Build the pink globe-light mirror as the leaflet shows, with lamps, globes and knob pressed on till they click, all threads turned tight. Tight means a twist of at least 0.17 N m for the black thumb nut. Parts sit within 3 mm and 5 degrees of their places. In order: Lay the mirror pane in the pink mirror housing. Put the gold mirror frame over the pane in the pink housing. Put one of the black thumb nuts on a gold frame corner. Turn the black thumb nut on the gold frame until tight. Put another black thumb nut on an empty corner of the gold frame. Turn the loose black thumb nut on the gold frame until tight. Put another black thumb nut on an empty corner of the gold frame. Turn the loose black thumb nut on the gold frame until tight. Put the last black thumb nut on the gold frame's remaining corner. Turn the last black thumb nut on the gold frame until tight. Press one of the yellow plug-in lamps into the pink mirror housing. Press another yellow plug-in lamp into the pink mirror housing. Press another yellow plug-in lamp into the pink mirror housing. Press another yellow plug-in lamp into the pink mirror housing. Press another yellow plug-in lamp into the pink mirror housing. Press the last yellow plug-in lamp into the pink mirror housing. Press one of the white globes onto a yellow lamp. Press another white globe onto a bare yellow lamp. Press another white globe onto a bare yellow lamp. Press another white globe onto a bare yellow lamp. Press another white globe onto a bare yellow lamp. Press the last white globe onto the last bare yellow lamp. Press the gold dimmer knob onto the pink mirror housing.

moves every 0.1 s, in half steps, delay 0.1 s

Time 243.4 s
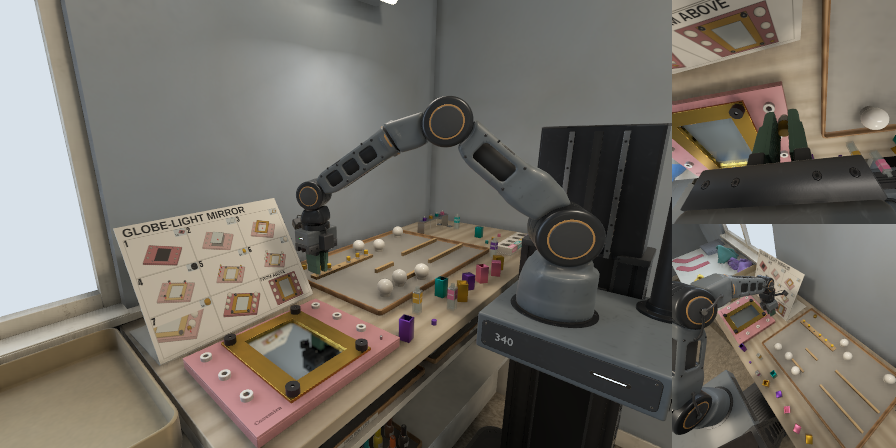C515 R486589463500600501572500569013e557499439

R490528457
R496516478
hold
hold
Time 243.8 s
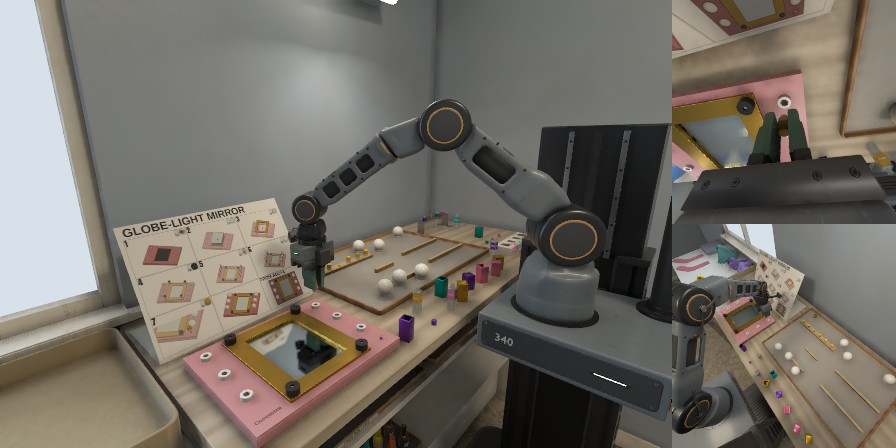C515 R485595455500600500572500569013e555501436

hold
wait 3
R500518500
R500534500
R500540500
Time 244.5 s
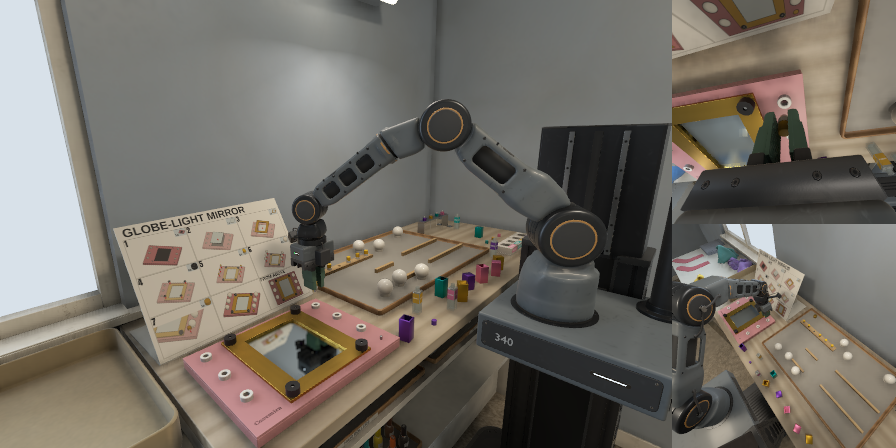C515 R485597455500600500572500569013e553502436

R500532500
R502524500
R502520500
R500516500
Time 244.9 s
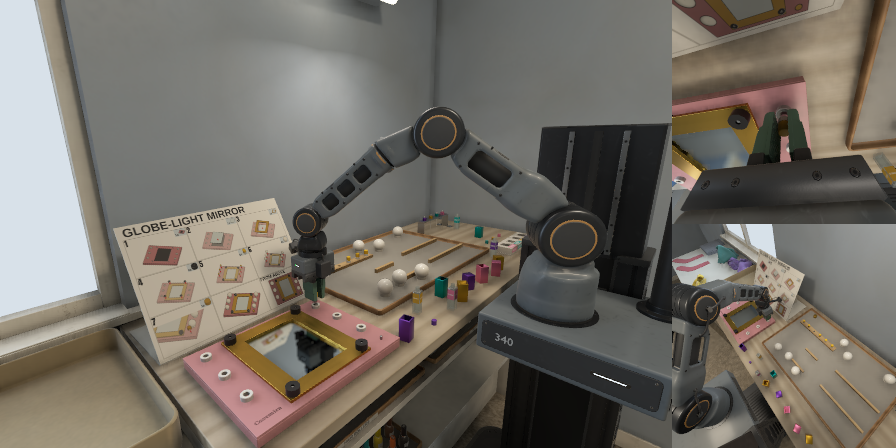C515 R485603455500600500572500569013e552504437

R498516500
R498522500
R500528502
R500532502
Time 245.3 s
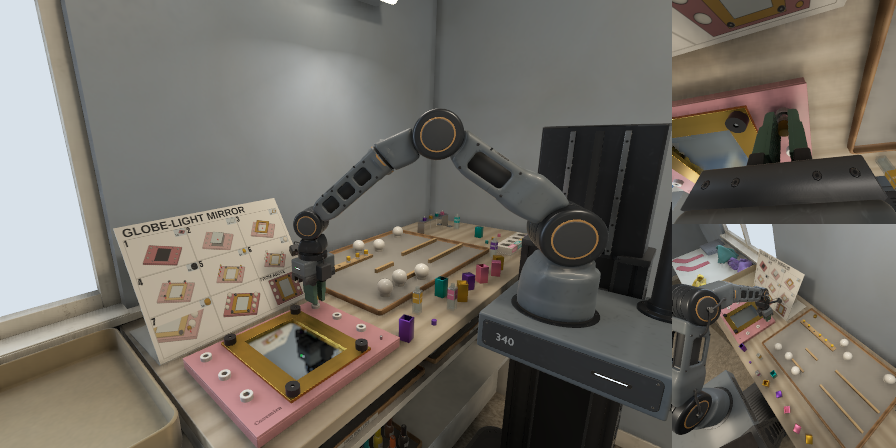C515 R485605455500600500572500569013e551506437

R500528502
R500530502
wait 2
R500520502
R500512502
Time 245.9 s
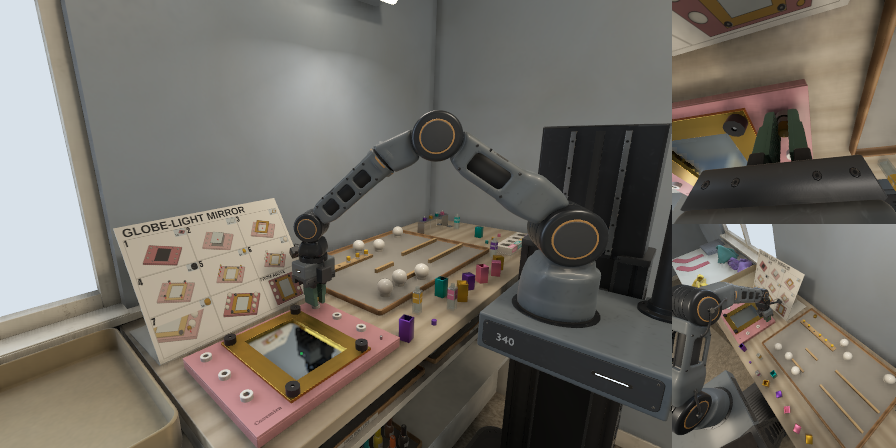C515 R485605455499600500572500569013e551506437

R500504500
R500496500
hold
R500494502
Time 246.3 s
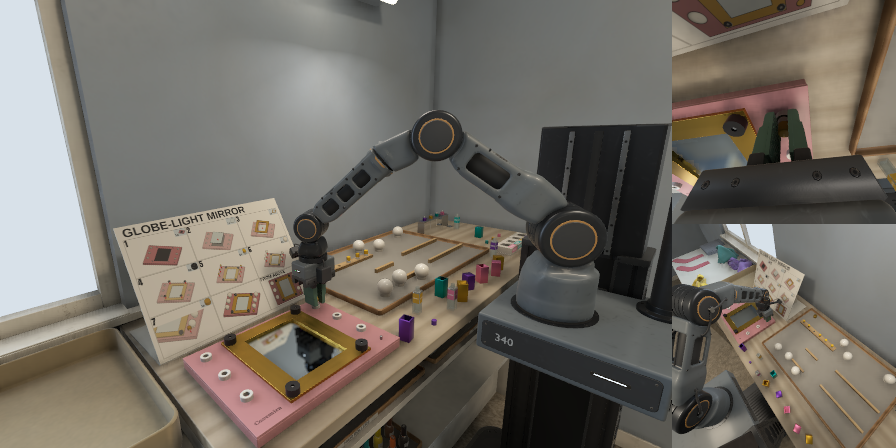C515 R485605455500600500572500569013e551506437

hold
hold
R500494502500500500519
hold
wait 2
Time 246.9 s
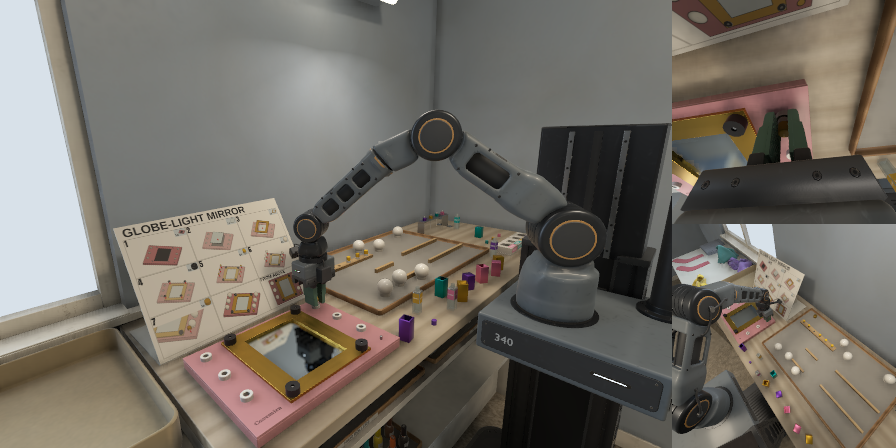C515 R485605455500600500572500569019e551505437

hold
hold
hold
hold
R500476498
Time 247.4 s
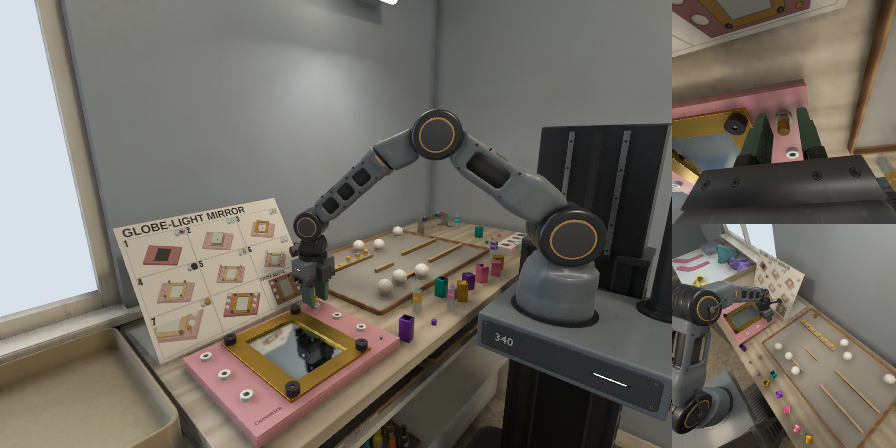C515 R485604455500600500572500569032e551505437

R500446500
R503416510
R510406525
R519422555
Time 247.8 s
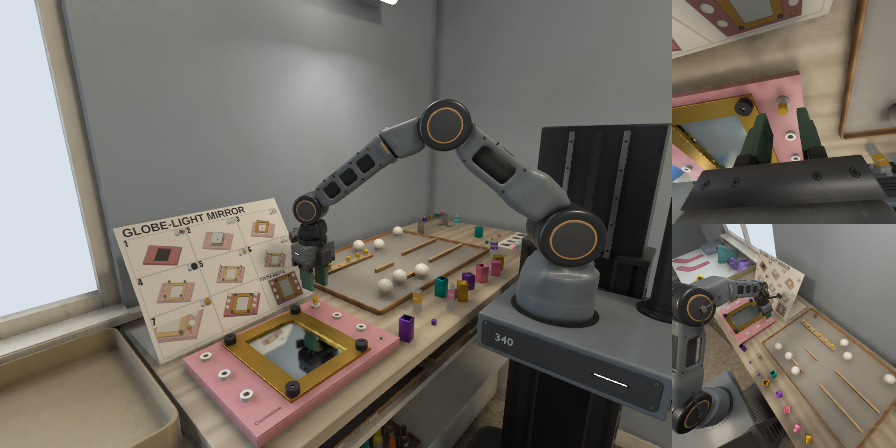C515 R485592457500600500572500569032e555501436

R529448582
R537476601
R539492607
R539500607
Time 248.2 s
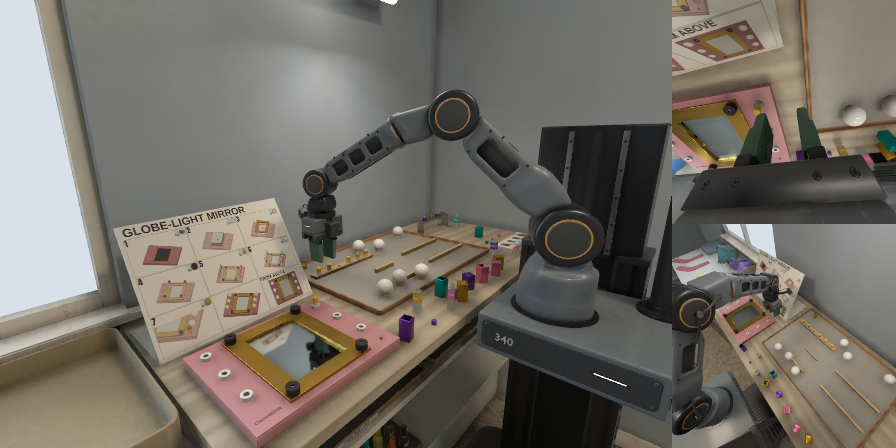C515 R493582477500600500572500569032e562497444

R537502607
R539502607
R539500607
R539500607
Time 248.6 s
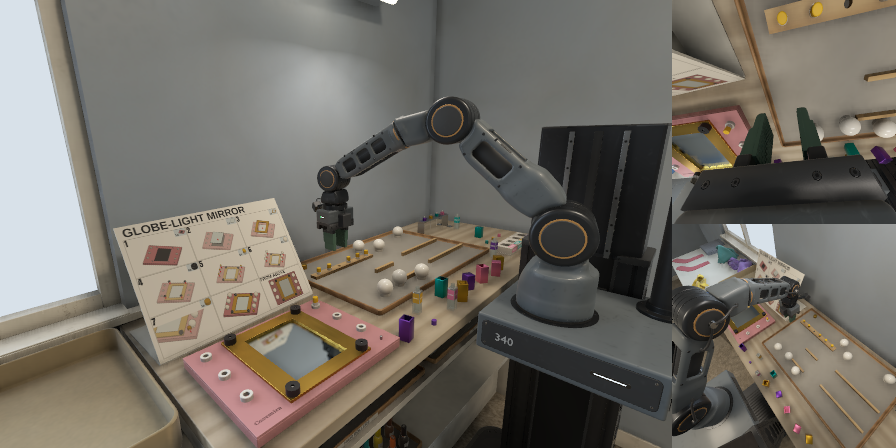C515 R501583499500600500572500569032e564500454

R539500607
R537506605
R537512603
R535524597
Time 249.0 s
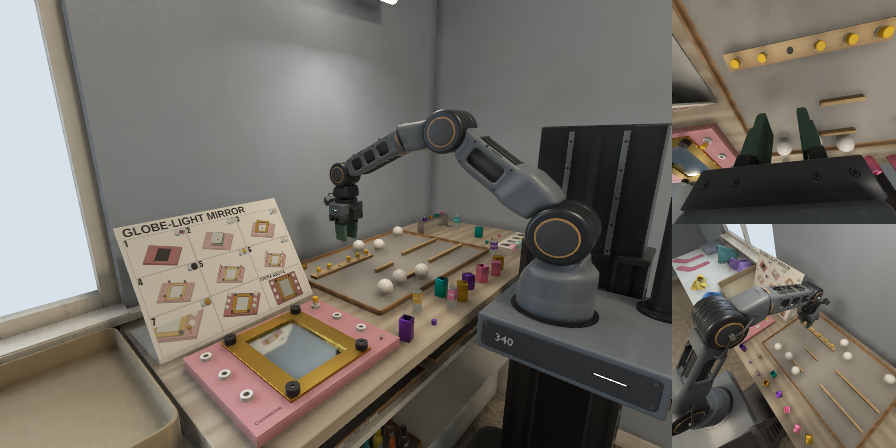C515 R509584521500600500572500569032e566506465

R534534591
R529544582
R526548572
R521544556
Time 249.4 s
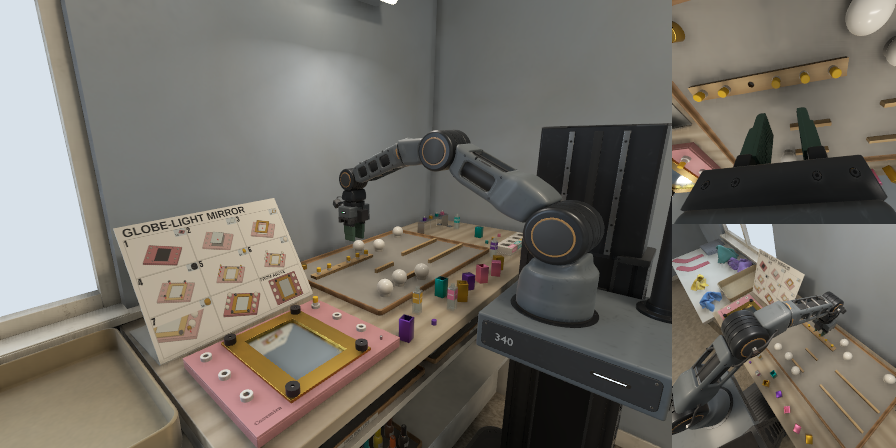C515 R516592538500600500572500569032e567519475

R516534541
R506518522
hold
hold
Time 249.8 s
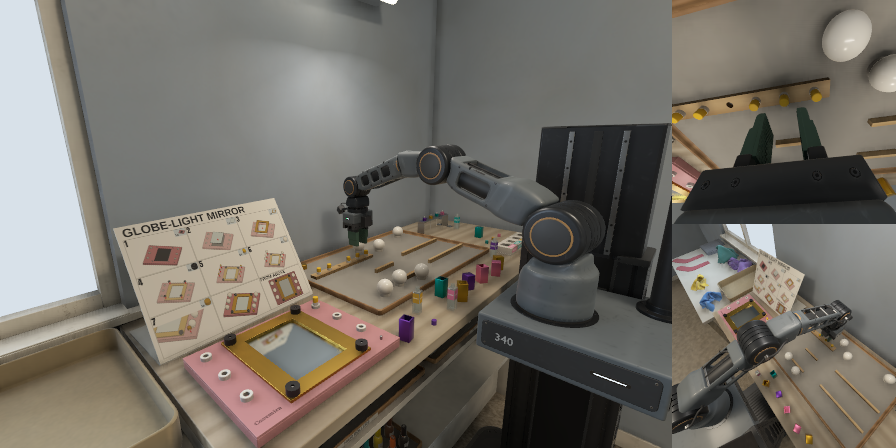C515 R518597544500600500572500569032e567525479

hold
hold
R500500500
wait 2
R498522502
R497542506
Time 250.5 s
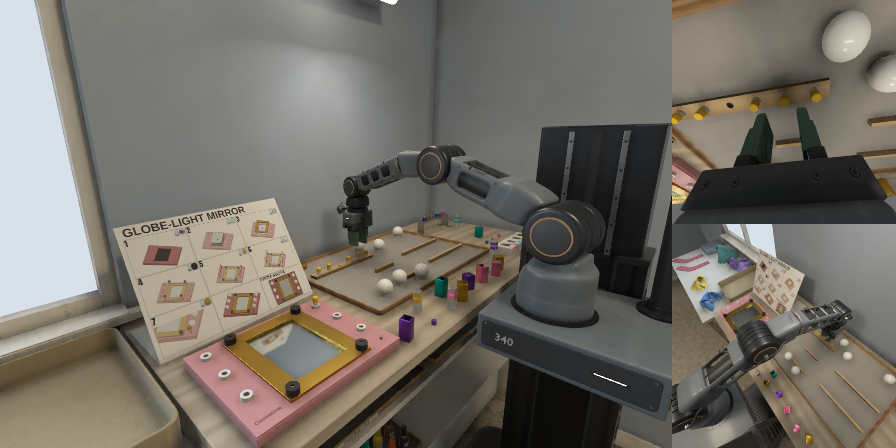C515 R518597544500600500572500569032e567524478

R497548506
R498540504
R500534500
R500530500
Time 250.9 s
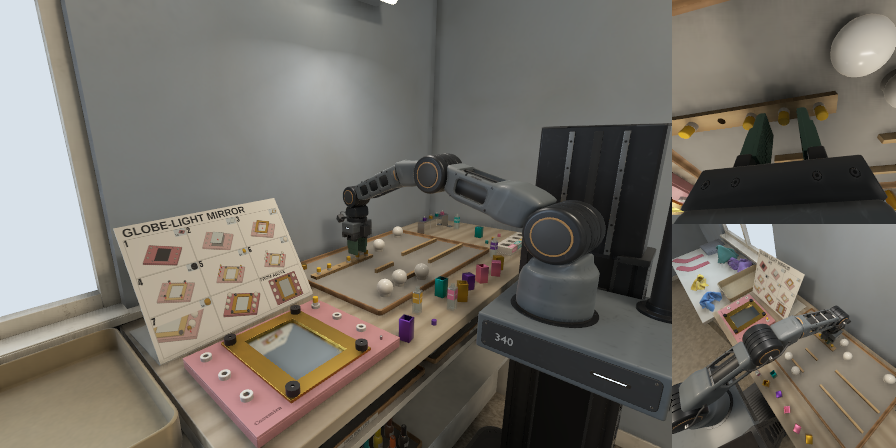C515 R517607545500600500572500569032e566531480

R500516500
R500506500
hold
hold
R500500500500500500468
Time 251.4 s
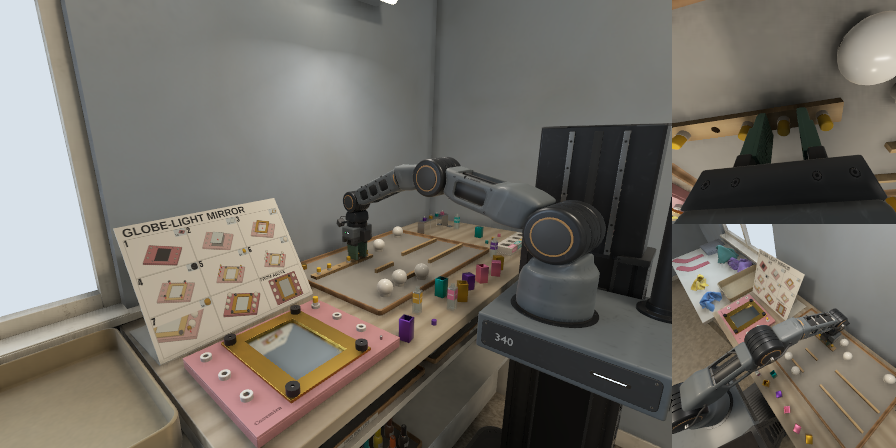C515 R517609545500600500572500569032e565532481

hold
hold
hold
hold
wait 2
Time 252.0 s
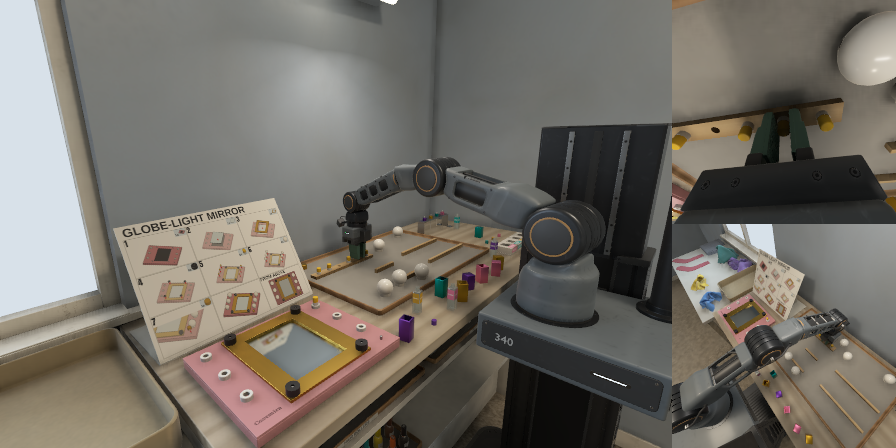C515 R517609545500600500572500569014e565532481

hold
R500494500
R500472500
R500446498
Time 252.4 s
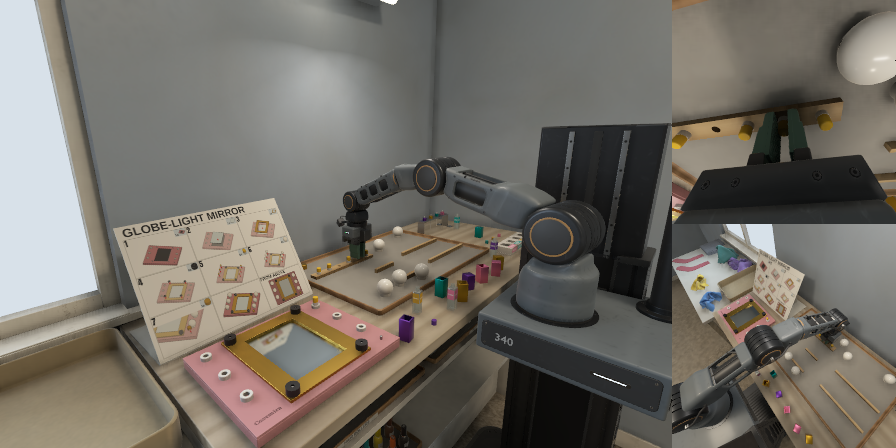C515 R517608545500600500572500569013e565532481

R500416496
R499400488
R493404462
R488422431
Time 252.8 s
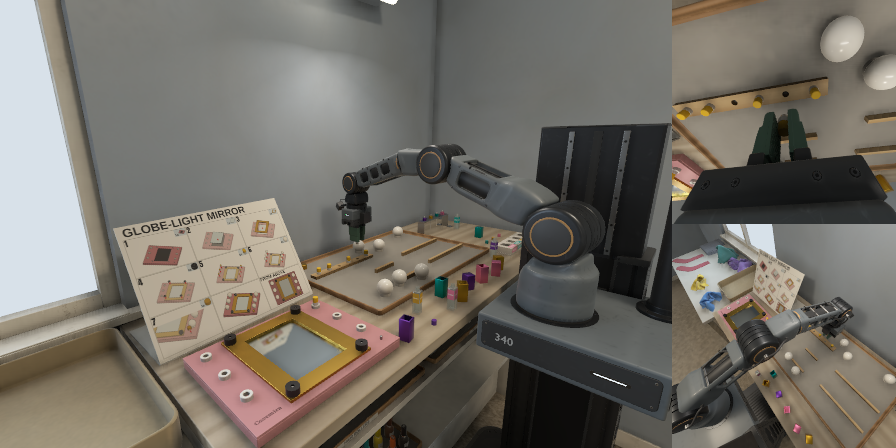C515 R517589542500600500572500569013e567520476

R484454405
R482480391
R480498385
R478500385
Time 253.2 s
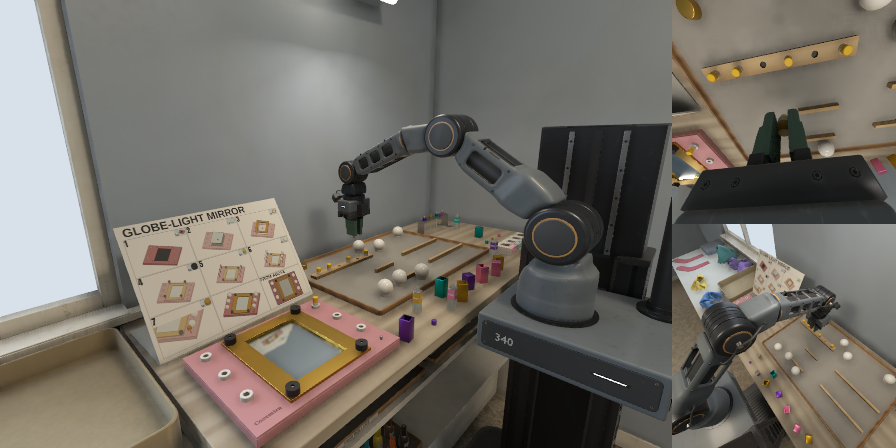C515 R513583520500600500572500569013e568503463

R480500385
R480500387
R480500387
R480500385
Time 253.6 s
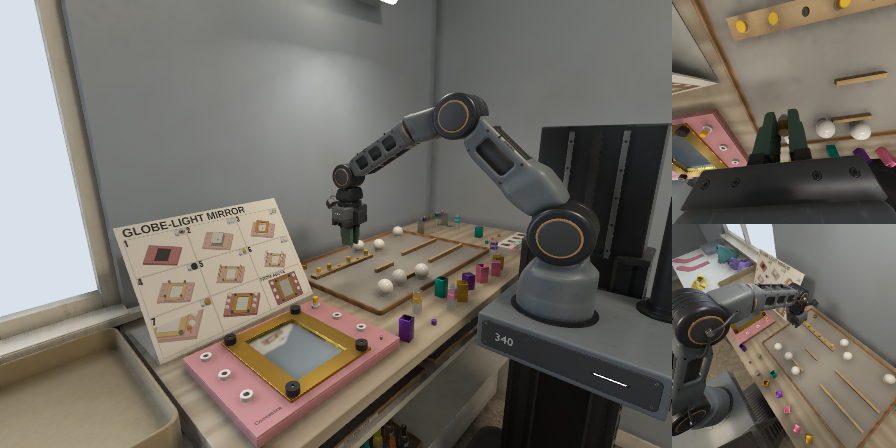C515 R509583500500600500572500569013e569496454

R480498385
R480500387
R480502387
R480508389
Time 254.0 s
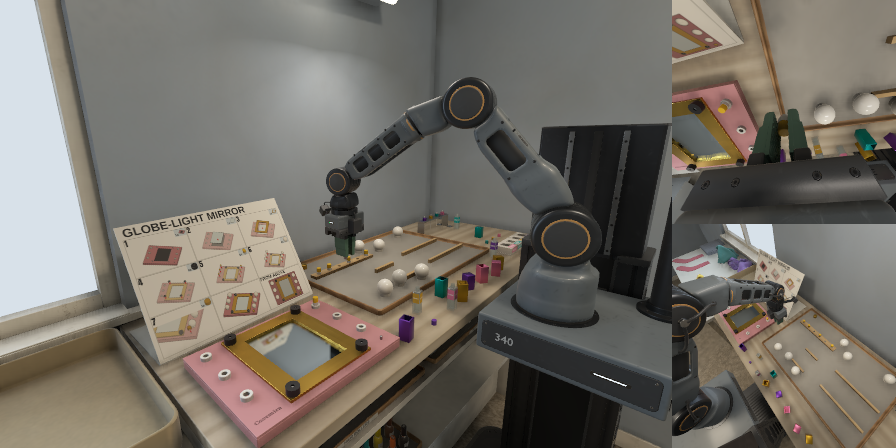C515 R505583476500600500572500569013e569491443

R481516393
R483526401
R484536409
R485542417
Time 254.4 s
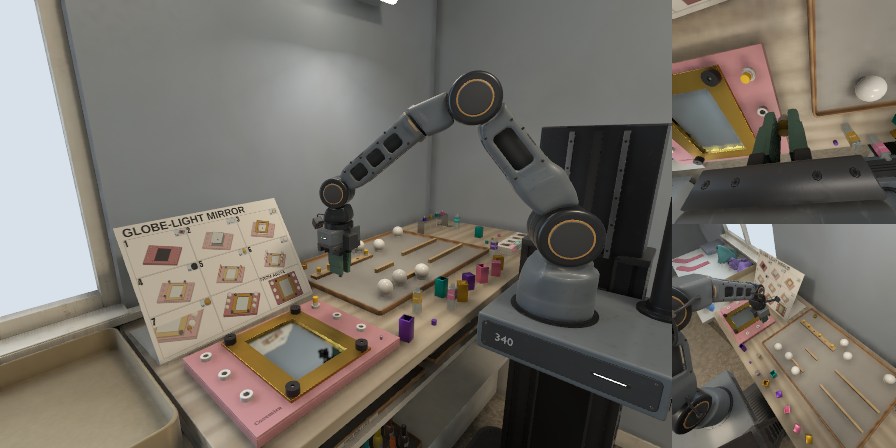C515 R500588452500600500572500569013e567490433

R488540435
R492532455
R496516476
hold
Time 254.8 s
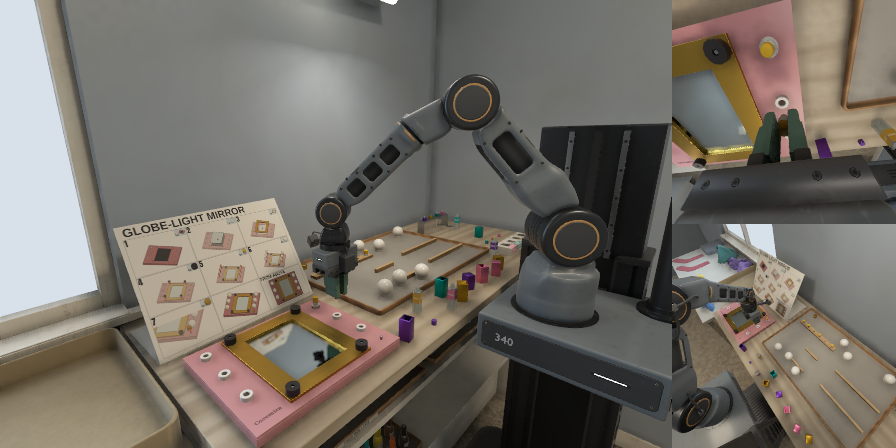C515 R498594442500600500572500569013e564491430

hold
hold
R500500500
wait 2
R500518500
R500536500
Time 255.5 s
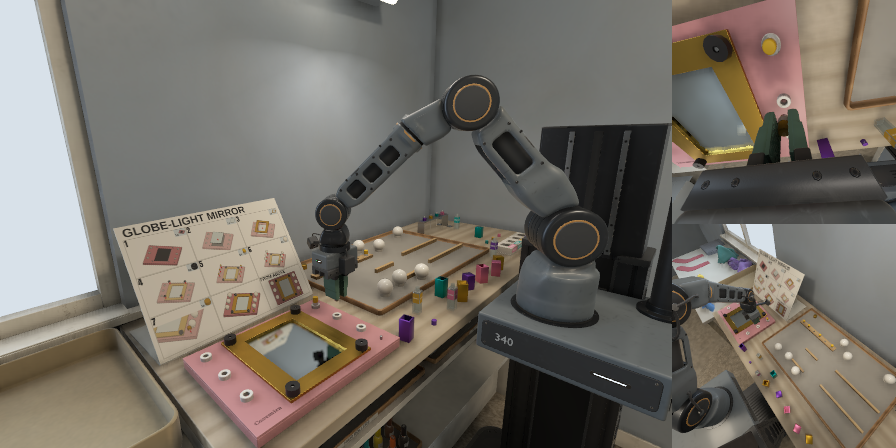C515 R498595441500600500572500569013e563492429

R500540500
R500532500
R500524500
R500520500
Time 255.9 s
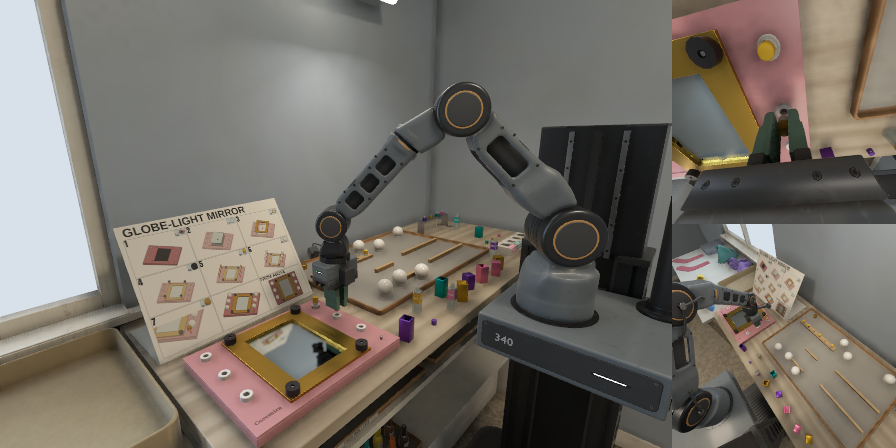C515 R498602441500600500572500569013e560495430

R500516500
R500516500
R500522500
R500520500
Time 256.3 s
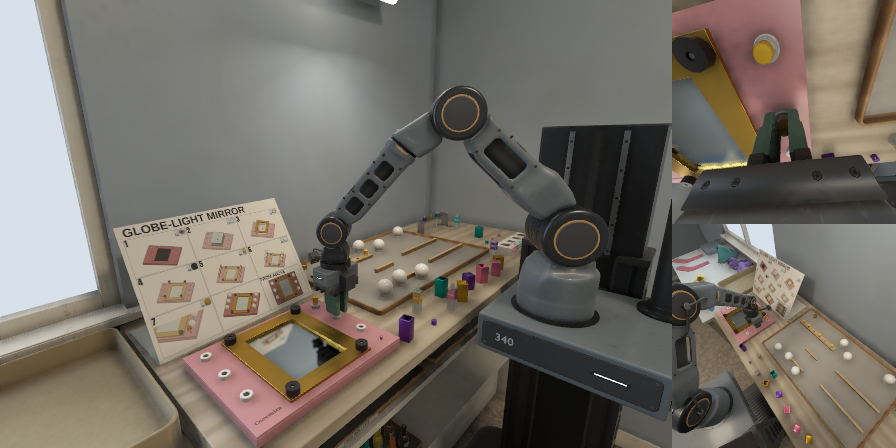C515 R498605441500600500572500569013e558496430

R500524500
R500530500
R500532500
hold
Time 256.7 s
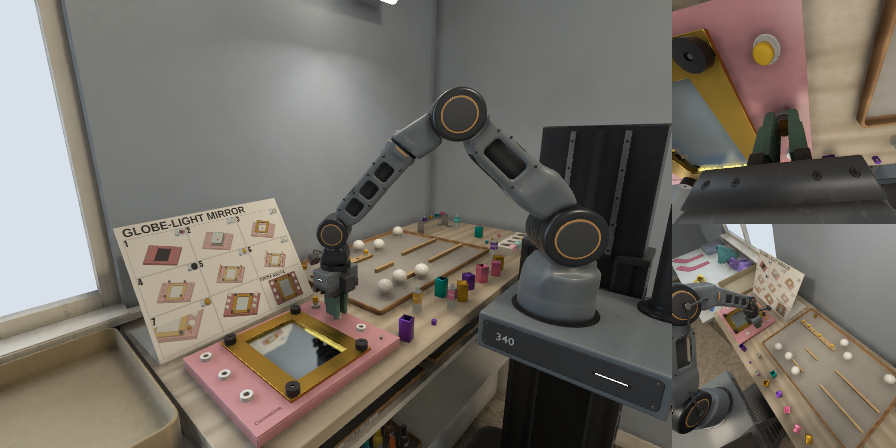C515 R498605441499600500572501569014e558497430

hold
hold
R500520500
R500512500
R500504500
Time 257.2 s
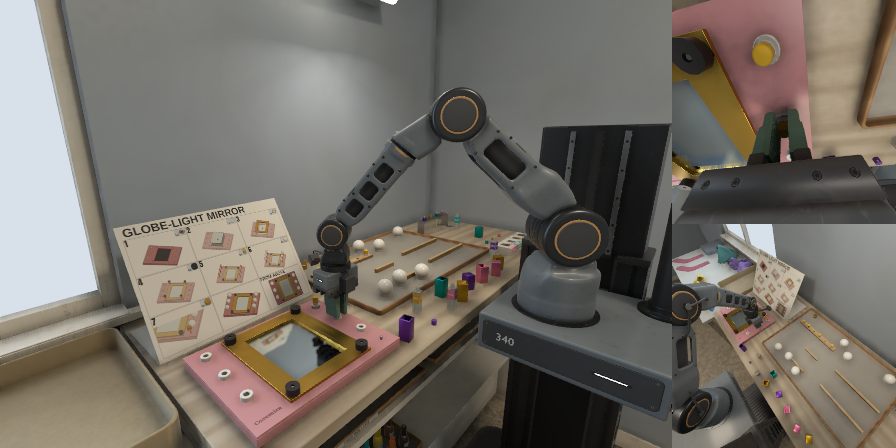C515 R498606441499600500572500569013e558497430

R500496500
hold
hold
R500496500500500500519
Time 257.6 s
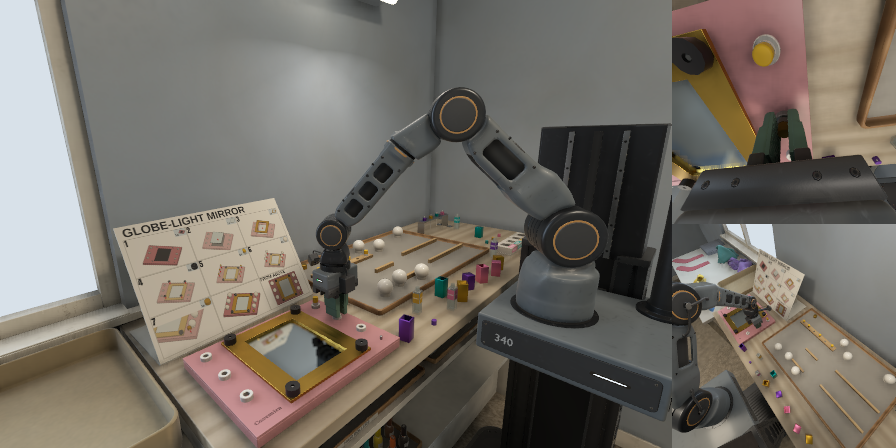C515 R498606441500600500572500569013e558497430

hold
hold
hold
hold
R500500500
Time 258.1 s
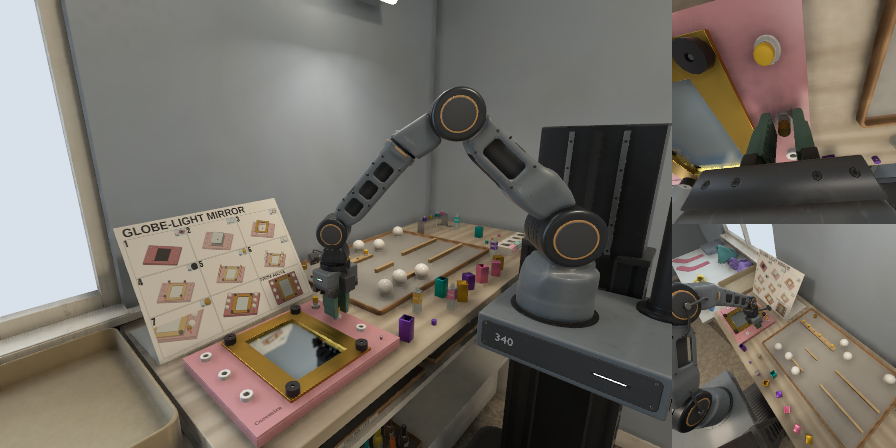C515 R498605441499600500572500569027e558496430

hold
hold
R500474500
R500444502
R503414510
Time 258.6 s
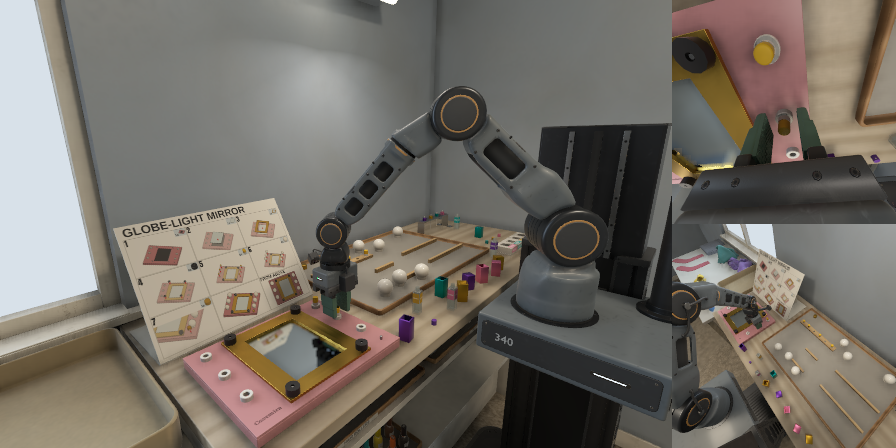C515 R498603441500600500572500569032e559495430

R504406526
R507422558
R510448589
R511476607
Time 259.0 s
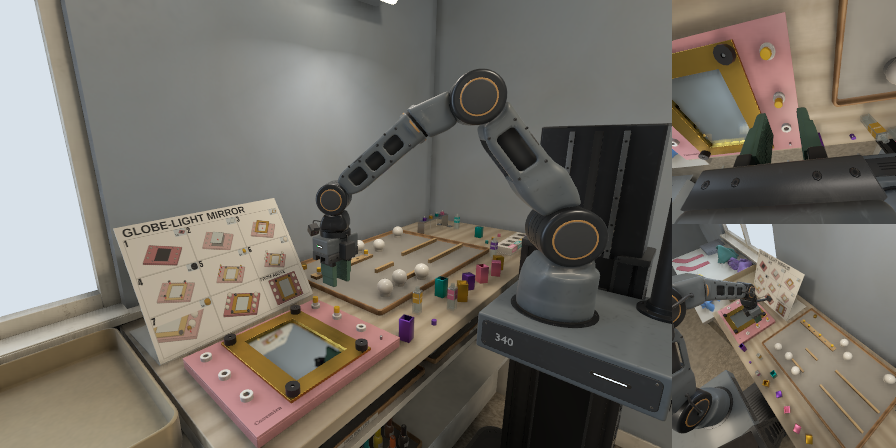C515 R499585450499600500572500569032e569489433

R512492613
R514502615
R514502617
R514502615
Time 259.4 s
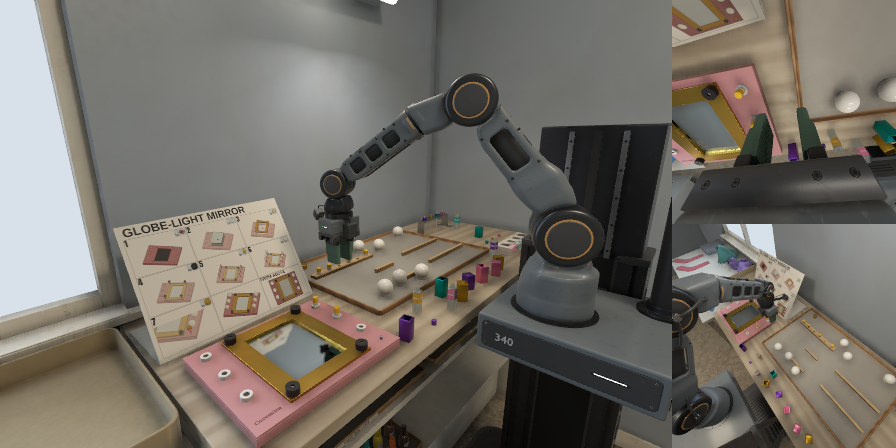C515 R502583470500600500572500569032e569490440

R512500615
R512500615
R514500615
R514506613
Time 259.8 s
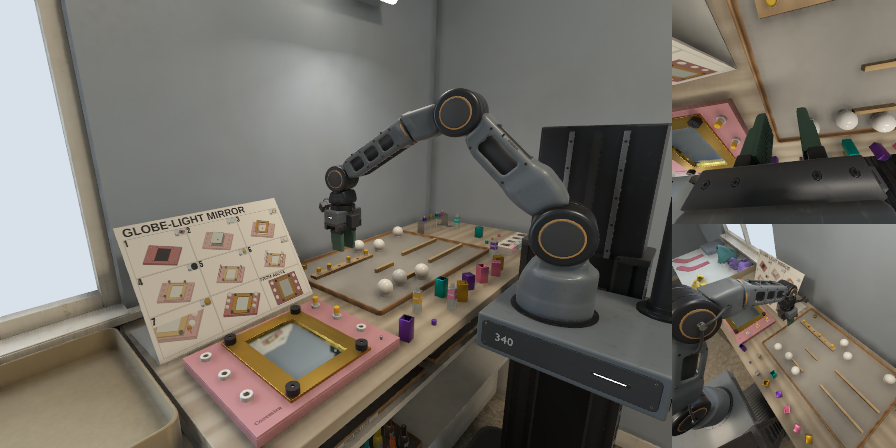C515 R505583497500600500572500569032e567498454

R514512609
R511522603
R511532597
R510544587
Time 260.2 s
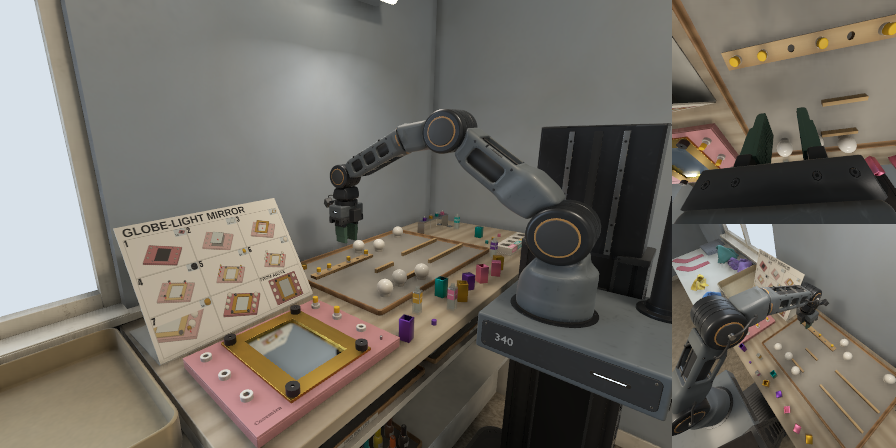C515 R508586520500600500572500569032e565509466

R509550578
R507546562
R504536544
R502518522
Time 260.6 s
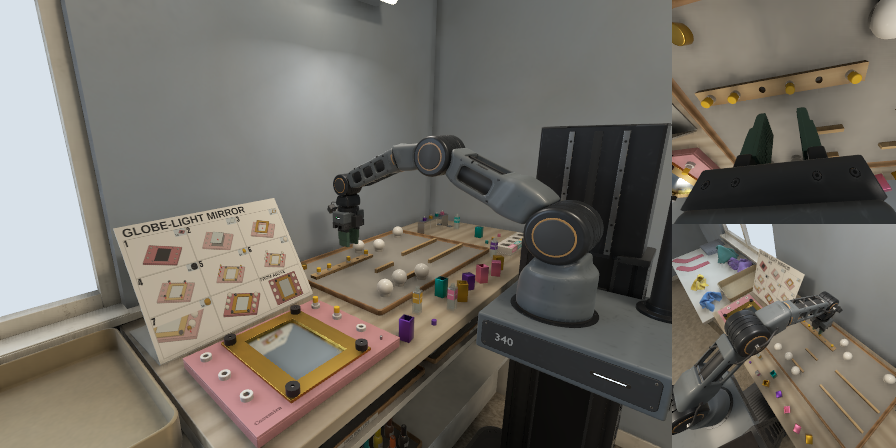C515 R510594534500600500572500569032e564520473

R501506506
hold
hold
hold
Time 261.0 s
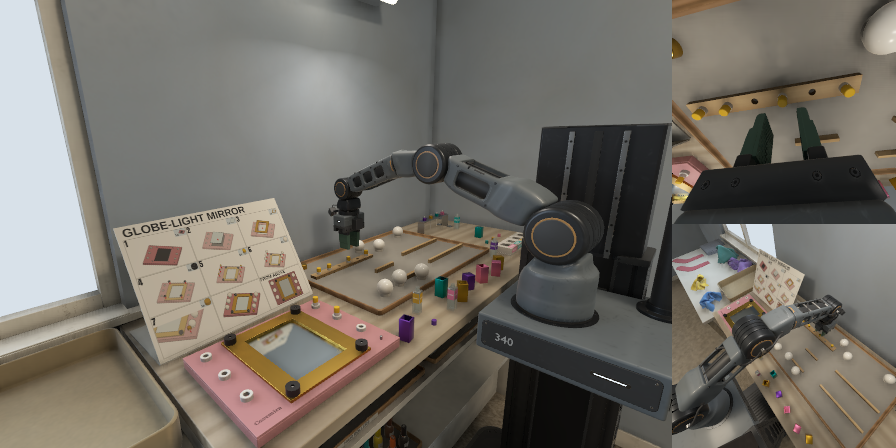C515 R510597536500600500572500569032e563523475

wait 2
R496520502
R494540505
R494548503
R496542502
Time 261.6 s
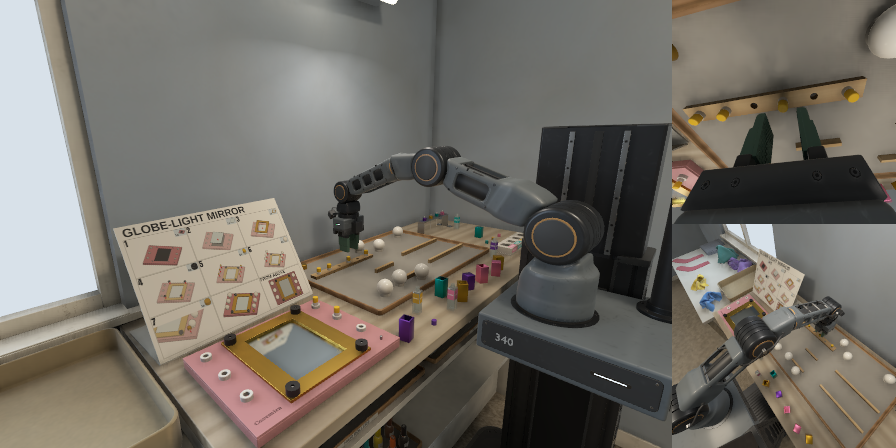C515 R510601537500600500572500569032e563526476

R498534500
R500530500
R500518500
hold
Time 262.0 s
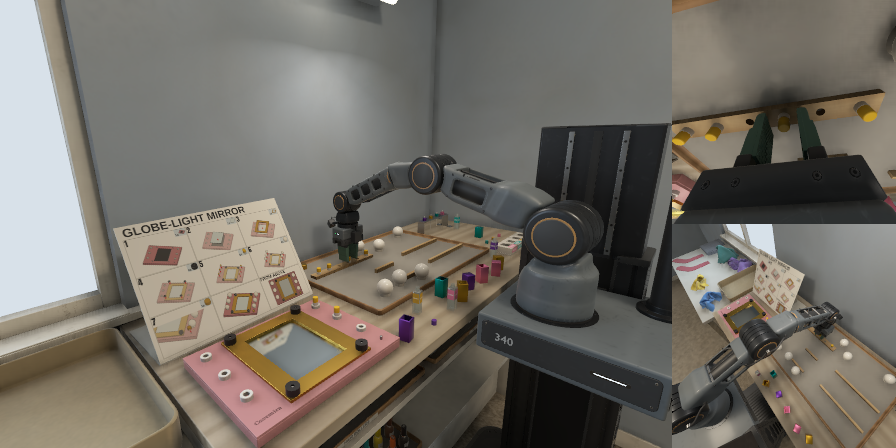C515 R509608537500600500572500569032e561530477

hold
hold
R500500500500500500468
hold
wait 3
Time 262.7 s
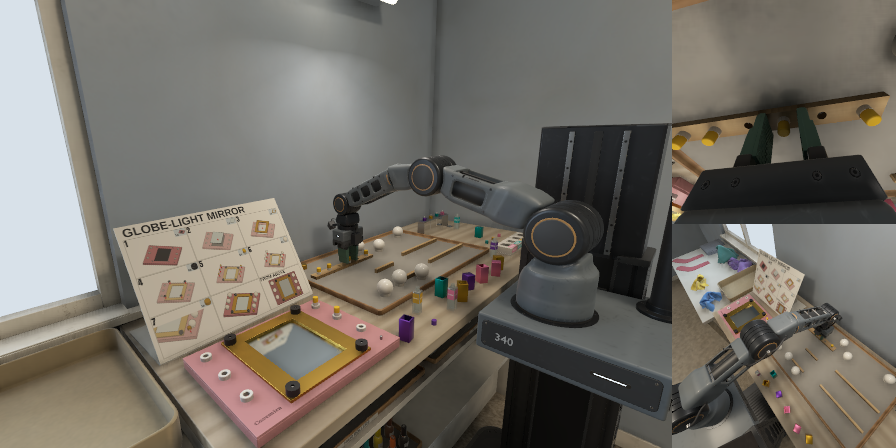C515 R509609537500600500572500569032e561531477

hold
hold
hold
R500484500
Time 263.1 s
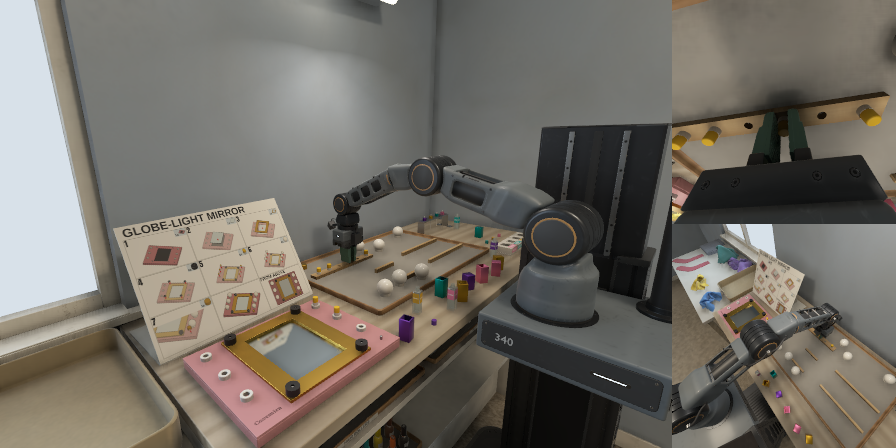C515 R509609537500600500572500569013e561531477

R500460500
R500428498
R499404494
R492398477
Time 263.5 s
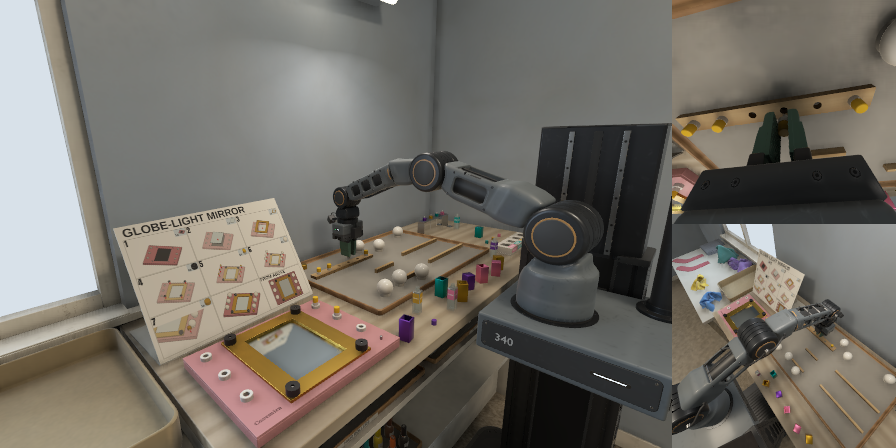C515 R509599537500600500572500569013e563524475

R483412447
R475440418
R471470398
R468492390
